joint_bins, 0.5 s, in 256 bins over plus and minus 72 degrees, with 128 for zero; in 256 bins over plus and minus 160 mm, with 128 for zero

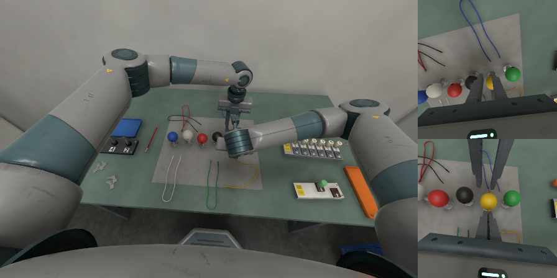R joints 74 25 -103 128 -141 95 112, 525 -73 57, 50 -4 -87, -9 -100 0, 3. L joints 87 5 -101 79 -87 80 69, 608 -65 94, -7 1 -100, -9 -100 0, 24. Torso joints 733. Base. Camera 131 3 647, 60 4 -80, 7 -100 0

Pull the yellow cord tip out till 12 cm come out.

128 128 128 128 128 128 128 0 124 126 127 124 126 125 127 48 128 128 128 128
